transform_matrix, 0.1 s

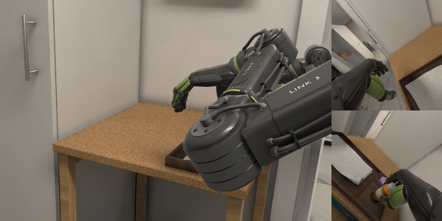R 358 -338 90, 25 -1 -97, 95 20 24, 27, tips 15 24 124, 21 67 125, 4 65 125, -12 60 122, -27 63 109. L 429 15 151, 28 -5 -96, -96 0 -28, 60, tips 15 -9 125, 21 -85 126, 4 -84 125, -12 -84 122, -28 -87 109. Base. Camera 174 774 389, 38 -88 -29, -91 -42 5
right matrix: -0.197 0.949 0.245 0.358 0.979 0.204 -0.006 -0.338 -0.055 0.239 -0.969 0.090; gripper: 0.027; thumb: 0.015 0.024 0.124; index: 0.021 0.067 0.125; middle: 0.004 0.065 0.125; ring: -0.012 0.060 0.122; little: -0.027 0.063 0.109
left matrix: -0.019 -0.960 0.278 0.429 -0.999 0.004 -0.053 0.015 0.050 -0.279 -0.959 0.151; gripper: 0.060; thumb: 0.015 -0.009 0.125; index: 0.021 -0.085 0.126; middle: 0.004 -0.084 0.125; ring: -0.012 -0.084 0.122; little: -0.028 -0.087 0.109
base: 0.000 0.000 0.000

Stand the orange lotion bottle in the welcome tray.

right matrix: -0.197 0.949 0.247 0.357 0.979 0.205 -0.005 -0.337 -0.056 0.240 -0.969 0.077; gripper: 0.013; thumb: 0.017 0.045 0.118; index: 0.020 0.054 0.121; middle: 0.004 0.060 0.122; ring: -0.012 0.061 0.122
left matrix: -0.019 -0.961 0.277 0.429 -0.999 0.004 -0.054 0.015 0.051 -0.278 -0.959 0.151; index: 0.021 -0.085 0.125; ring: -0.013 -0.084 0.122
